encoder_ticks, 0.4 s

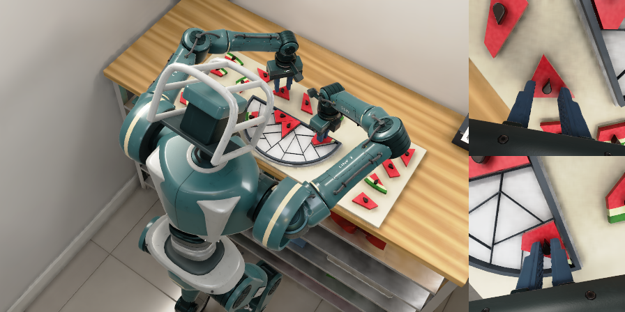R joints 109 21 -127 93 -70 61 -20, 478 -101 53, 0 0 -100, 99 -17 -1, 11. L joints 93 17 -109 60 102 -75 -89, 581 117 45, -1 -1 -100, -76 65 0, 30. Torso joints 420. Base. Camera -519 -471 1521, 44 32 -84, 58 -81 0
3294,2285,601,3102,1250,2738,1824,11,3105,2237,807,2736,3214,1190,1035,30,420,0,0,2048

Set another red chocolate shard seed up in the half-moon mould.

3286,2284,598,3100,1244,2731,1825,8,3098,2237,811,2736,3207,1194,1036,30,420,0,0,2048
